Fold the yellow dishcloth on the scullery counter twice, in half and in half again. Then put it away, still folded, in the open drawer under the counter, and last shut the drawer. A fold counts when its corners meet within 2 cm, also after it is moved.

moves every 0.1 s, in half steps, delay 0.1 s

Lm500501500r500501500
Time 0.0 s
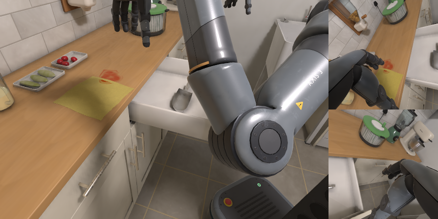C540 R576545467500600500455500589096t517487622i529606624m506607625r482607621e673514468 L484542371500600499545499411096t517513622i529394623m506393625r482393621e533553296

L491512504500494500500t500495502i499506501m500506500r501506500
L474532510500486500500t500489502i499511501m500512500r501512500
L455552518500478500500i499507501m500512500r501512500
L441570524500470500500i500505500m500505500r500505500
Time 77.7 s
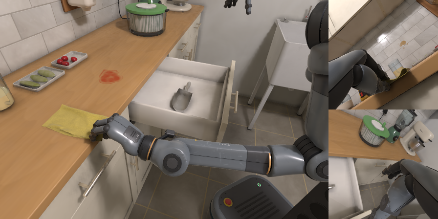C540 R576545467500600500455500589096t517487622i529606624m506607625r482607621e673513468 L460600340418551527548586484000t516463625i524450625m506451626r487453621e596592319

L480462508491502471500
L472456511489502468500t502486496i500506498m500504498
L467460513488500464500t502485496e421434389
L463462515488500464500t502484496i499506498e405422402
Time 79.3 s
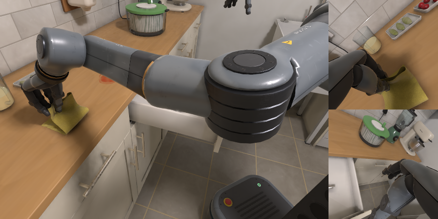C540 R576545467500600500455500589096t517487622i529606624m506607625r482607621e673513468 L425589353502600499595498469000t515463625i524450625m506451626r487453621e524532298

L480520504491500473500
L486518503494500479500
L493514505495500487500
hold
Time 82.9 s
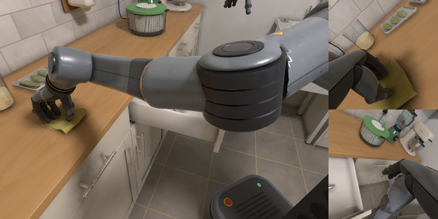C540 R576545467500600500455500589096t517487622i529606624m506607625r482607621e673513468 L427599354499600500595501469029t516477624i526431624m506432625r485431621e524531298

L518516491
L535516484
L549514478
L557514475t501504501i500501501
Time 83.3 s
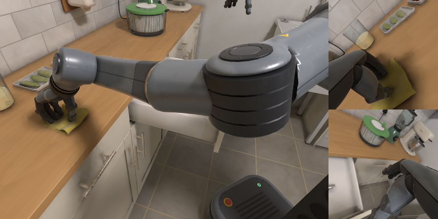C540 R576545468500600500455500589096t517487622i529606624m506607625r482607621e673513468 L430599353498600500595501468026t517472623i526430624m506431624r485431621e526531295

L559514474
L557514475500500496500t501505501
L555514476t500505501
L551514477i500503499
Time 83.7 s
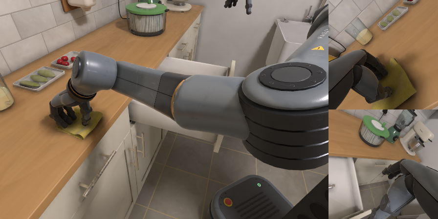C540 R576545467500600500455500589096t517487622i529606624m506607625r482607621e673513468 L442598349498600501595502468027t518474623i526429626m506431625r485431621e535533286

L542514481t499504501
L531512486t499504501i500503499
L515510490t499505501
L506502493
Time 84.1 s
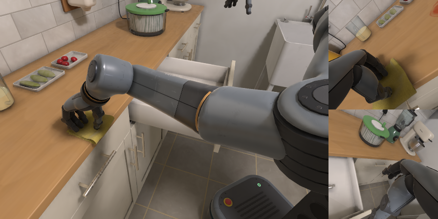C540 R576545467500600500455500589096t517487622i529606624m506607625r482607621e673513468 L450598346499600500595501468027t517474624i525432625m506431625r485431621e541533281

L502490495t500505500i500499500
L501478497t500504500
L500466500t500500499
L503466501t500497500
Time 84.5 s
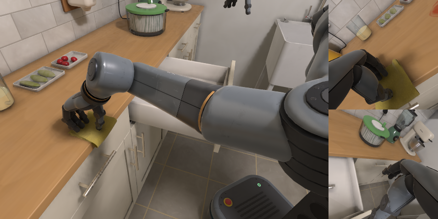C540 R576545467500600500455500589096t517487622i529606624m506607625r482607621e673513468 L451596345500600500595500469031t517479624i525432624m506431625r485431621e542532280

L503480501
L500494500
Lt500499500
hold
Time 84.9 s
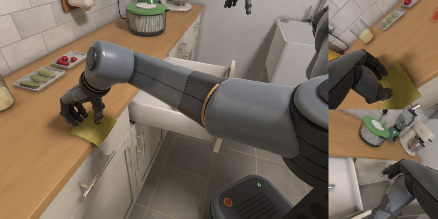C540 R576545467500600500455500589096t517487622i529606624m506607625r482607621e673513468 L451592345500600500595500469029t517476624i525431624m506431625r485431621e543531280

L502498499501500504500t500503500i500496500m500496500r500496500
L509496496503500512500t500509500i501491500m500491500r499490500e529534486
L517496493506500521500t500510500i501490500m500490500r499489500e549564483
L520496492509500529500e569582483
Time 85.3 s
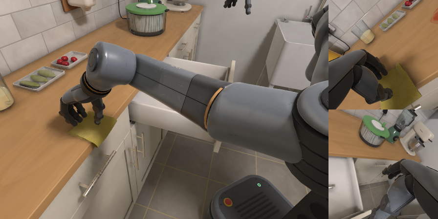C540 R576545468500600500455500589096t517487622i529606624m506607625r482607621e673513468 L452591345496600501595504469036t517479624i526427625m506427625r485427621e545534278

L524496490512500534500e582588491
L528496489512500536500e589582497
L530498490513500533500i500499500
L530500490513500533500
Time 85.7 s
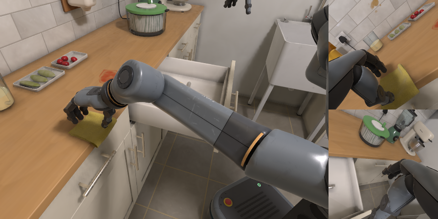C540 R576545467500600500455500589096t517487622i529606624m506607625r482607621e673513468 L456590343473596508591529470049t517486624i527421624m506420625r484420621e562552276

L530504490512500536500
L528506489512500536500
L524510490512500534500
L520518492512500534500
